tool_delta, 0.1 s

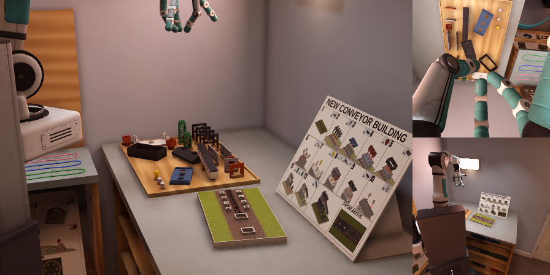R -71 213 1673, 0 100 0, -85 0 52, 17, tips 0 -17 146, 113 -37 129, 10 13 146, -10 13 146, -113 -37 129. Base. Camera 661, -1 30 95, 100 2 0

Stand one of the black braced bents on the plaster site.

R486506513500500504499t500503499i499500501m499499500r501499500l501500501 B500500500
